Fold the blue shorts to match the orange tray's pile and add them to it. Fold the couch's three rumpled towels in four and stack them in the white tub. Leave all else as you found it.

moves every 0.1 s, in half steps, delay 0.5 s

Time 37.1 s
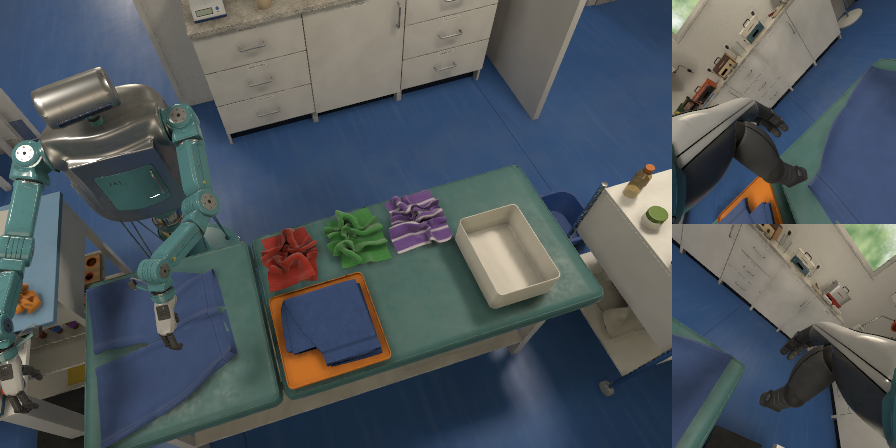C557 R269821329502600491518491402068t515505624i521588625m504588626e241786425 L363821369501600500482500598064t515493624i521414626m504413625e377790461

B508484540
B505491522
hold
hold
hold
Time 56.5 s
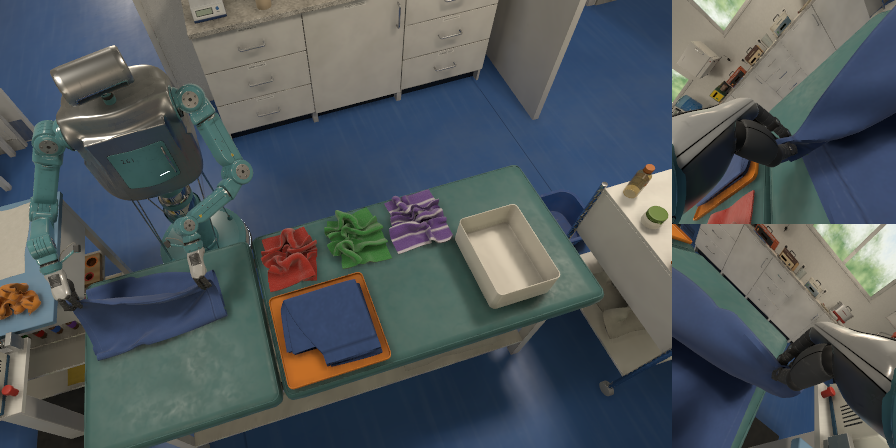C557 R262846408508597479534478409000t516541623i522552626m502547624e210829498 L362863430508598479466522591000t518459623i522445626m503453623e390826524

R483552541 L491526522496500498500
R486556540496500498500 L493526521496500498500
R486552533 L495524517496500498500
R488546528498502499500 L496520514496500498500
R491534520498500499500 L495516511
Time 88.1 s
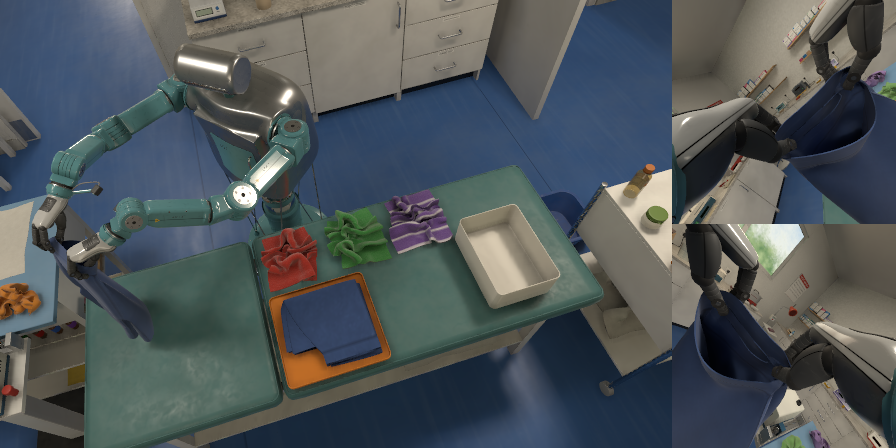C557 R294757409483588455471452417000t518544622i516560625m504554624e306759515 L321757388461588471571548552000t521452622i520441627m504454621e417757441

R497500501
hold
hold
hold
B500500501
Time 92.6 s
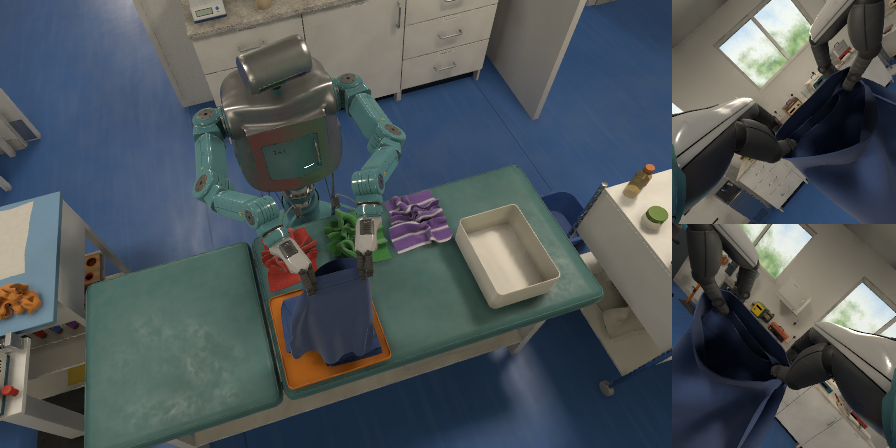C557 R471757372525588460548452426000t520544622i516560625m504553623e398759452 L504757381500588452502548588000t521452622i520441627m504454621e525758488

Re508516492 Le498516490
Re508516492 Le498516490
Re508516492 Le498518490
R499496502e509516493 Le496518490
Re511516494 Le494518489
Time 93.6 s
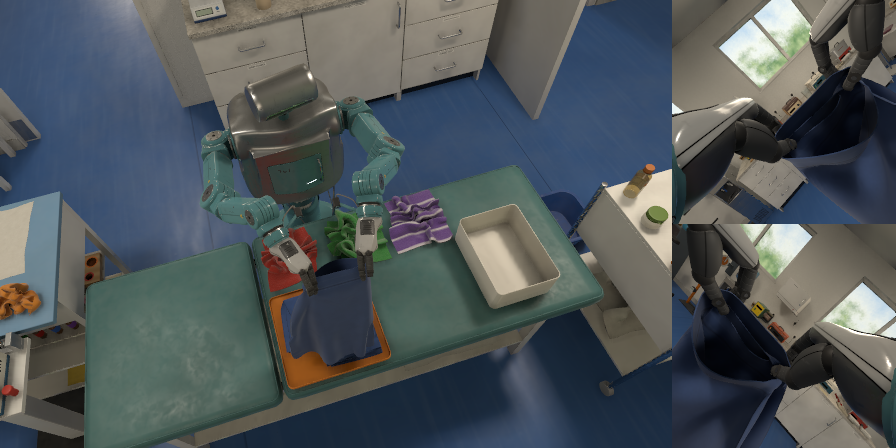C557 R471757372525588460548452426000t520544622i516560625m504553623e402767449 L504757381500588452502548588000t521452622i520441627m504454621e523766483

Re511512500 Le490512494
Re511510500 L501502498e489510495
Re510506502 Le491508496
Re509504504 Le491508496
R498500499e507504503 L499500502e493506497
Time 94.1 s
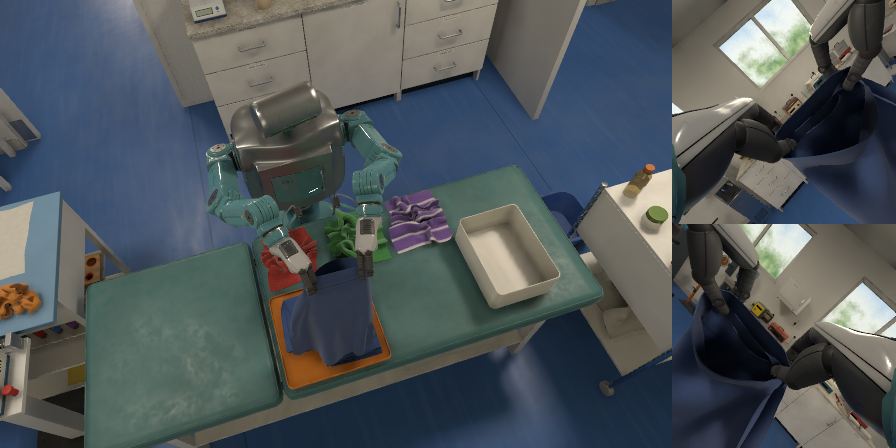C557 R471757372526588460548452426000t520544622i516560625m504553623e405770448 L504757381500588452502548588000t521452622i520441627m504454621e522769481

Re506506500 Le494506498
hold
hold
R499500502
hold
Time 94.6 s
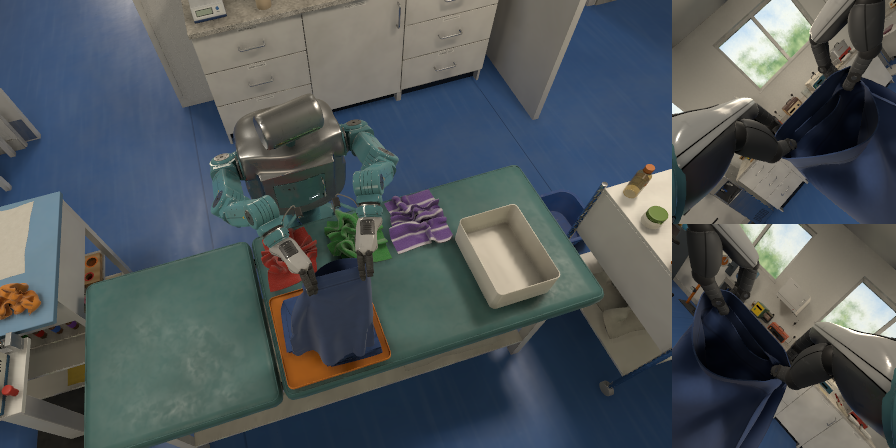C557 R471757372526588460548452426000t520544622i516560625m504553623e408773448 L504757381500588452502548587000t521452622i520441627m504454621e518772480

hold
hold
hold
hold
hold
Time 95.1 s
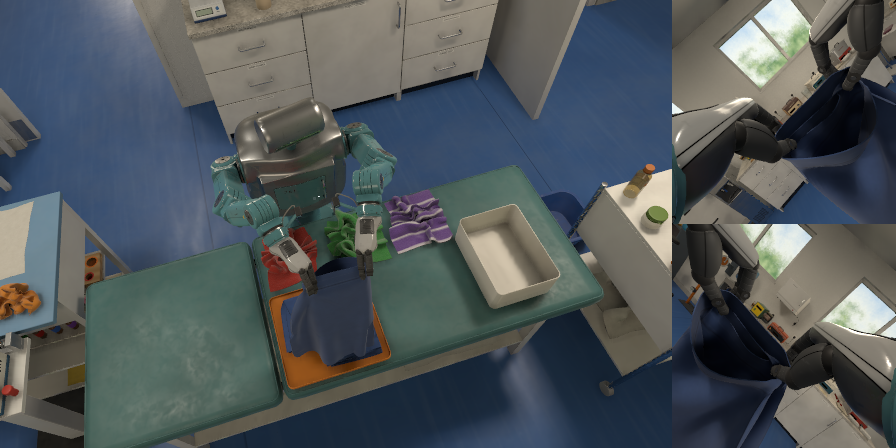C557 R471757372526588460548452426000t520544622i516560625m504553623e408773448 L504757381500588452502548588000t521452622i520441627m504454621e518773480

hold
hold
hold
hold
hold
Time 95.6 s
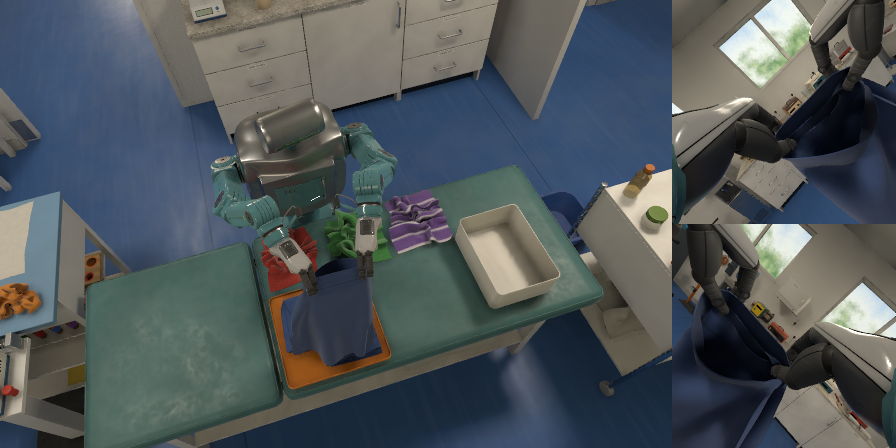C557 R471757372525588460548452426000t520544622i516560625m504553623e408773448 L504757381500588452502548588000t521452622i520441627m504454621e518773480

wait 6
R501508503 L501510503
R501520507 L500520506
R502532512500498500500 L499532513
R500538515 L497538518501500503500
R497536523 L494538524
R495534528502500501500 L494534530502502501500
R492530536 L492530536
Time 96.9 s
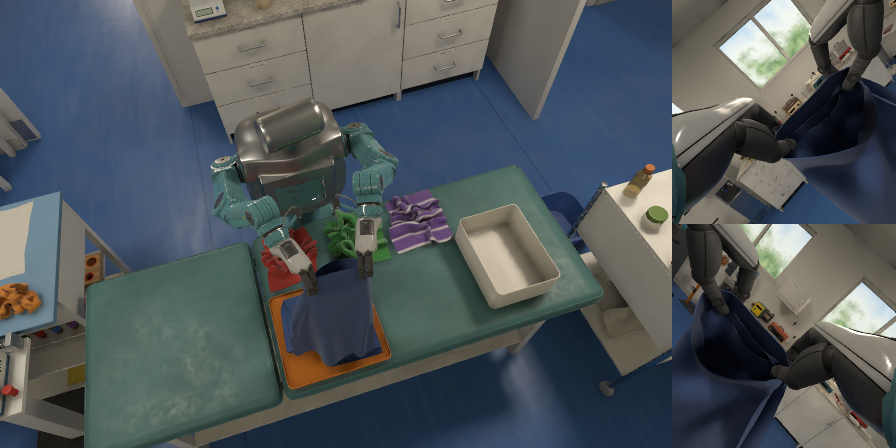C557 R471758373525588459548452426000t520544622i516560625m504553623e408774448 L504758382500587451502549587000t521452622i520441627m504454621e519774480

R490528539 L488528538504500502500
R487528540504498502500 L487528540
R486526540 L487526540503500499500
R487526540 L488528538503500499500
R488528538502500501500e473518493 L488528538
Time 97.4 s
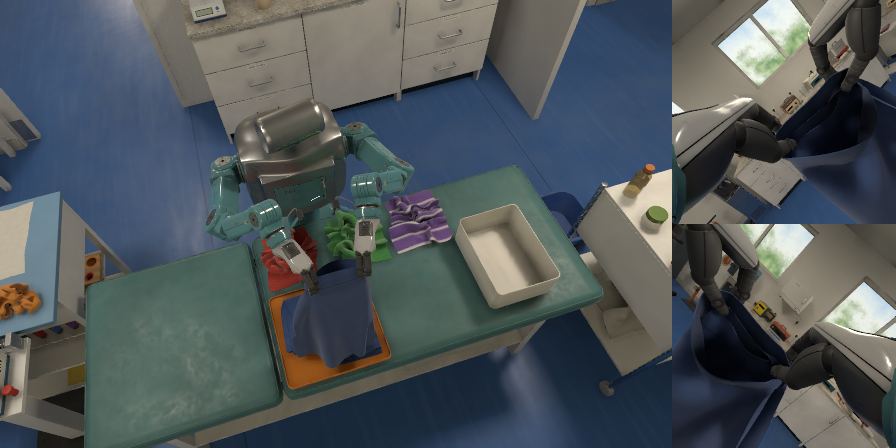C557 R470768379526588460548452426000t520544622i516560625m504553623e398787440 L503768388499588452502548588000t521452622i520441627m504454621e534785479

R489530537504500502500e474516495 L489530537504500500500e524512510
R489530537505500504500 L490530535506502500500
R489528537 L490528535
R490530535504500502500 L489530537504500500500
R491532533506500502500 L490530535504500500500
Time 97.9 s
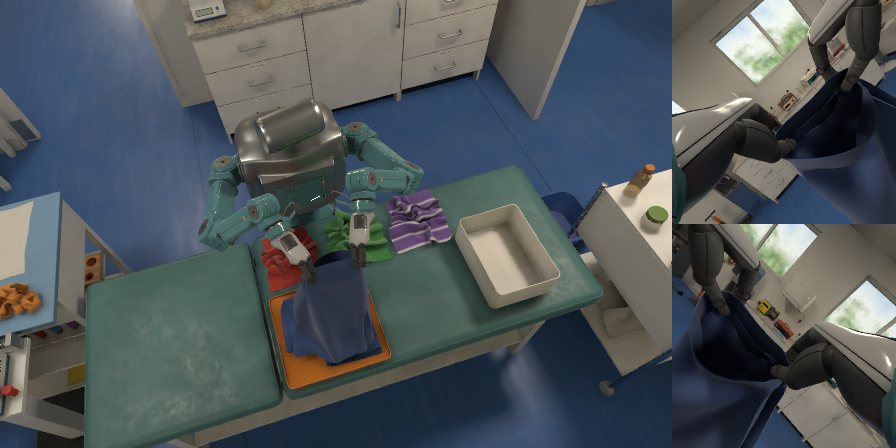C557 R467776389526588461549453426000t520544622i516560625m504553623e390794437 L500776399499588453502547588000t521452622i520441627m504454621e541792481

R490530535 L490532535504500500500
R490530535503500503500 L490532535504500500500
R490532535504500502500 L490532535504500500500
R491532533504500502500 L491532533506500500500
R491532533503500503500 L491532533
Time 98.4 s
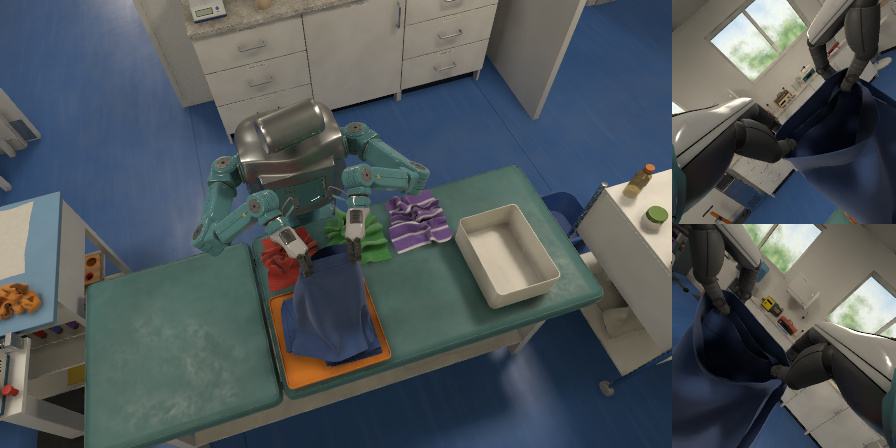C557 R464784399524590464549456425000t520544622i516560625m504553623e385799436 L497784408499590456502544590000t521453622i520441627m504454621e546796484

R491532533503500503500 L489532532504500500500
R491532533506500502500 L491532533
R491532533 L491532533504500500500
R491532533503500503500 L491532531
R493530527 L490530528504500500500
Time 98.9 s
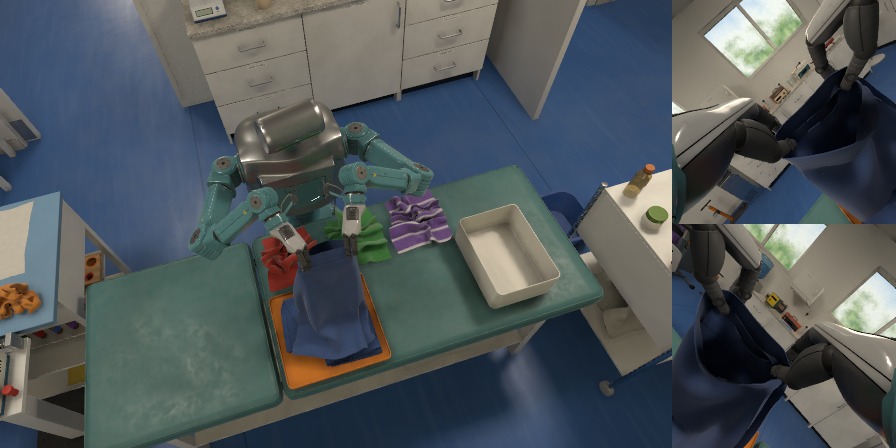C557 R462792407523591465550459424000t520544622i516560625m504553623e382803436 L495792416499591459502541591000t521453622i520441627m504454621e549799485

R493526523504500502500 L493526523e508506506
R495520517e491504501 L495520517
R496512514 L496512514502500501500
hold
R499502502
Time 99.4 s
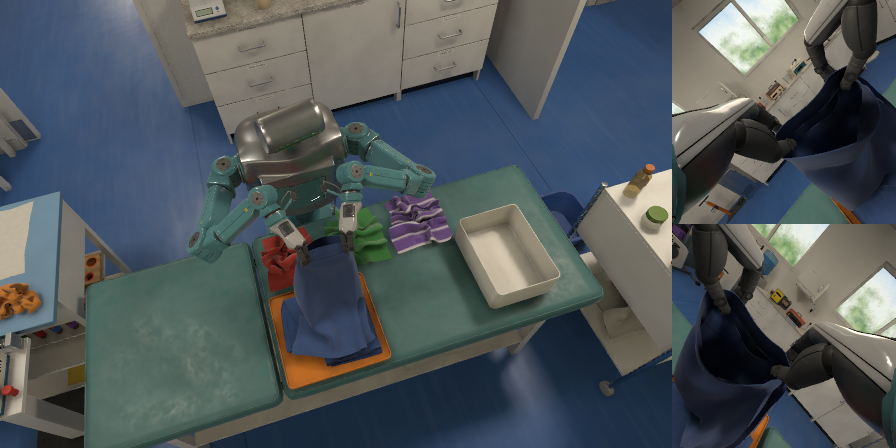C557 R459801416521592468551462423000t520544622i516560625m504553623e379809436 L492801426500592461502539592000t521453622i520441627m504454621e552804487

L500500500
hold
hold
hold
hold
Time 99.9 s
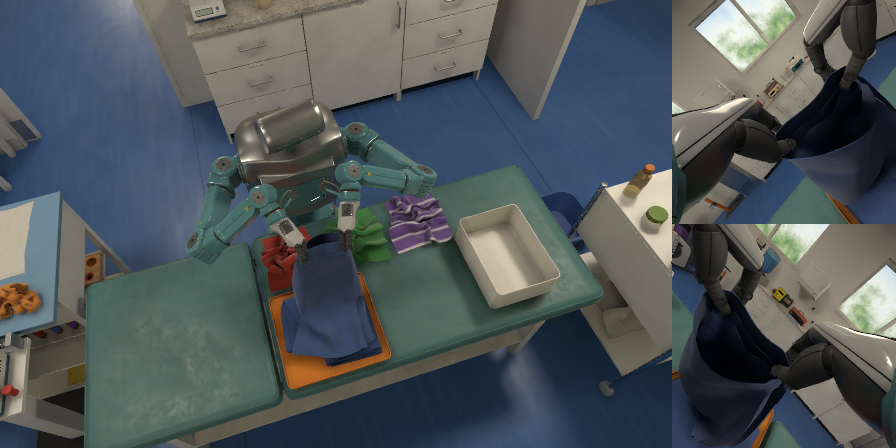C557 R458804419521593469551463422000t520544622i516560625m504553623e378809436 L491804429499593463502537593000t521453622i520441627m504454621e553805488

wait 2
R502490494 L503490493
R504482486 L504480484
R507470477498500499500 L506470476497500501500
R508462471496500498500 L509462469
R509458467496500498500 L512458466496500500500
R509458467496500498500 L509458467
R511458468496500498500 L509458467496500500500
R509456467494500498500 L509458467496500500500
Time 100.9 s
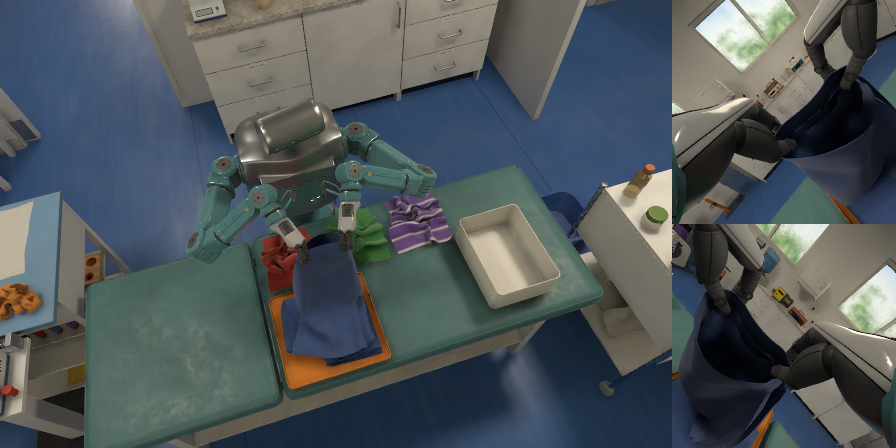C557 R459802417521593469551463422000t520544622i516560625m504553623e379808436 L492802426499593463502537593000t521453622i520441627m504454621e552803487

R509458467 L509458467496500500500
R509458467496500498500 L509458467496500500500
R509458467496500498500 L511458470496500500500
R511458468495500496500 L509458469494500500500
R509456467495500496500 L508458471494500500500
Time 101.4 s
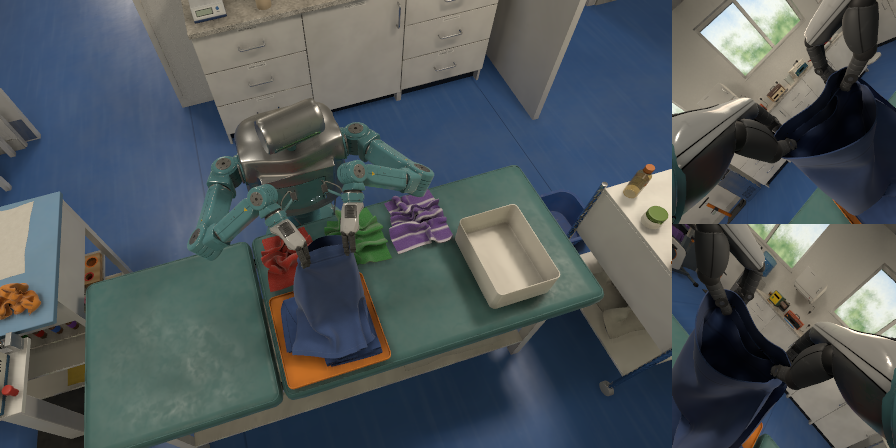C557 R462791408522592466550460423000t520544622i516560625m504553623e382802436 L494791417499592460502540592000t521453622i520441627m504454621e549798485

R509454467495500496500 L508458471494500500500
R509452469493500497500 L510456472494500500500
R509452469493500497500 L509456473494500500500
R509452469495500496500 L507456473494500500500e483470499
R509454469495502496500 L509456473494498500500
